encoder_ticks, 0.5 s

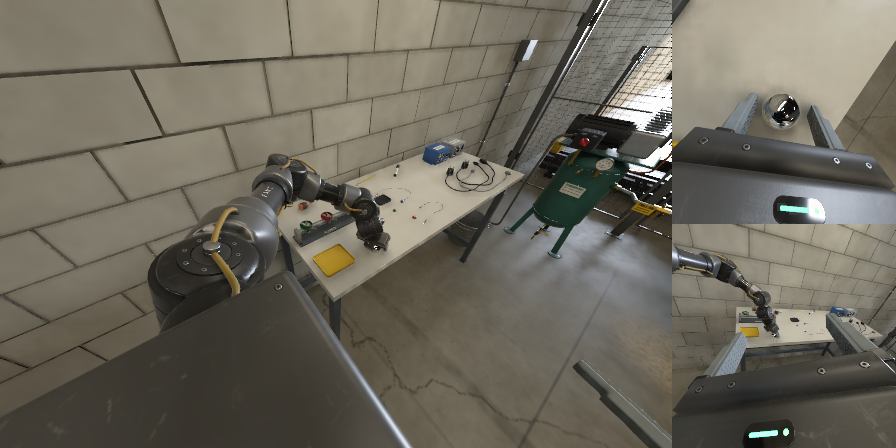R joints 90 54 -94 144 -1 -18 -116, 414 -43 406, 31 95 -7, 88 -26 40, 110. L joints 73 58 -100 92 -47 -34 -40, 583 474 17, 46 20 -87, 40 -92 1, 70. Torso joints 773. Camera 100 69 657, 44 61 -66, 81 -58 0
3072,2666,981,3685,2037,1844,733,110,2881,2703,912,3098,1517,1662,1588,70,773

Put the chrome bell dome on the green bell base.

3065,2666,979,3683,2041,1845,725,110,2878,2696,899,3088,1534,1662,1584,70,776
